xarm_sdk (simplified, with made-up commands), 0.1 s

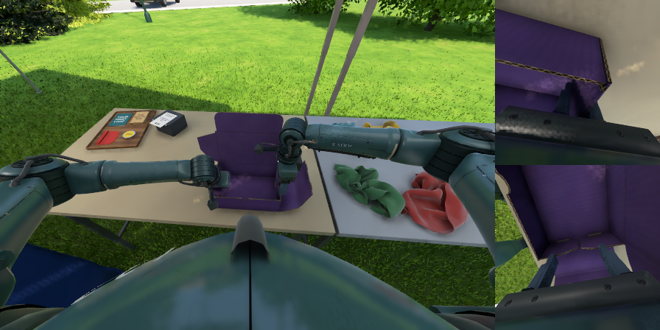R 443 -111 84, 0 0 -100, 100 -3 0, 76. L 460 116 33, 40 -2 -92, 5 100 0, 20. Base. Head 1 49. Camera 105 1 552, 66 1 -75, 1 -100 0
right.set_servo_cartesian([443.1, -111.4, 83.9, 179.9, -0.1, 88.1])
right.set_gripper_position(585)
left.set_servo_cartesian([460.4, 116.0, 33.3, 179.8, 23.6, 177.3])
left.set_gripper_position(157)
base.move(0.0, 0.0, 0.0)
head.move(0.6, 48.7)

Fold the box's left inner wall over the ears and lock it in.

right.set_servo_cartesian([441.7, -113.0, 75.5, 180.1, 0.3, 88.4])
right.set_gripper_position(586)
left.set_servo_cartesian([466.3, 120.1, 27.7, 180.0, 29.6, 177.4])
left.set_gripper_position(103)
base.move(0.0, -0.1, 0.0)
